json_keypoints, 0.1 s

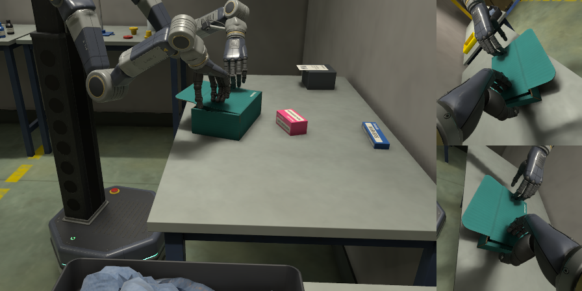R 504 -234 906, 3 -3 -100, 37 93 -2, 53, tips 15 12 125, 21 80 125, 4 81 125, -13 82 121, -28 84 109. L 530 -28 906, 6 2 -100, -11 99 1, 52, tips 14 -14 124, 21 -81 126, 4 -81 125, -12 -78 122, -28 -80 109. Base. Camera 793 -1307 1299, -21 88 -44, 97 24 1
{"right": {"points": [499.6, -229.8, 1026.0, 490.1, -267.7, 906.8, 517.5, -199.5, 905.6], "thumb": [15.3, 12.3, 124.7], "index": [21.3, 80.5, 125.4], "middle": [4.1, 81.2, 125.3], "ring": [-12.7, 81.8, 121.4], "little": [-28.0, 83.5, 109.0]}, "left": {"points": [522.8, -30.2, 1026.1, 526.1, 8.1, 906.9, 534.3, -63.3, 905.9], "thumb": [13.9, -14.1, 124.3], "index": [21.0, -81.3, 125.6], "middle": [3.9, -80.5, 125.2], "ring": [-12.4, -78.3, 121.8], "little": [-27.9, -79.8, 108.9]}, "base": [0.0, 0.0, 0.000]}

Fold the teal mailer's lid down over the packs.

{"right": {"points": [520.0, -229.6, 1049.3, 505.6, -261.4, 929.9, 534.1, -202.7, 928.7], "thumb": [15.3, 18.3, 124.7], "index": [21.3, 78.5, 125.4], "middle": [4.1, 79.2, 125.3], "ring": [-12.7, 76.9, 121.4], "little": [-27.9, 79.0, 109.0]}, "left": {"points": [530.0, -32.1, 1054.4, 533.6, -1.1, 934.9, 540.3, -59.8, 934.4], "thumb": [14.9, -19.1, 124.3], "index": [21.0, -69.3, 125.6], "middle": [3.9, -69.5, 125.2], "ring": [-12.4, -73.3, 121.8], "little": [-27.9, -73.8, 108.9]}, "base": [-0.1, 0.1, 0.000]}
